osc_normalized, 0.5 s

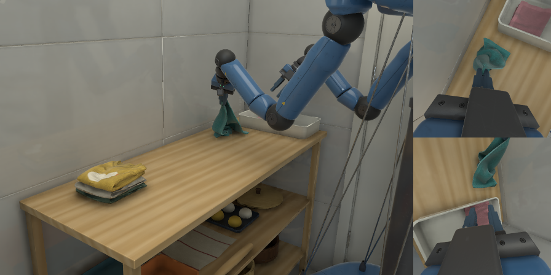R 580 26 194, 41 48 -78, 73 35 59, 28. L 628 268 165, 46 -28 -84, -73 -65 -19, 3. Base. Camera -744 1120 526, 83 -47 -31, -49 -87 2

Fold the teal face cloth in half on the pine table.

[0.000, 0.000, 0.000, 0.000, 0.000, 0.000, 0.40, -0.119, -0.054, 0.324, 0.450, -0.284, -0.192, 0.99, 0.000, 0.000, 0.000]
